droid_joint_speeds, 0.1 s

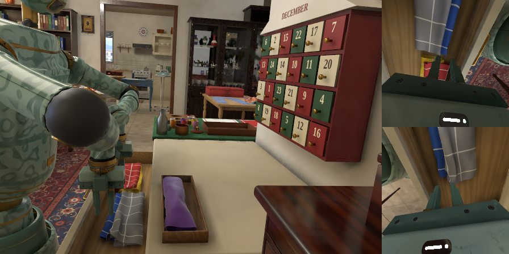R joints 92 38 -116 131 83 -86 35, 360 -145 722, 3 0 -100, 100 1 3, 24. L joints 79 34 -102 128 86 -99 38, 357 107 721, 2 -1 -100, -100 1 -2, 24. Torso joints 224. Base. Camera 492 -848 1118, 13 97 -21, 99 -12 6

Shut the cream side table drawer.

[0.18, 0.03, 0.04, 0.12, 0.21, -0.07, 0.05, 0.78, 0.17, 0.02, 0.04, 0.11, 0.21, -0.07, 0.08, 0.78, 0.000, 0.000, 0.000, 0.00]
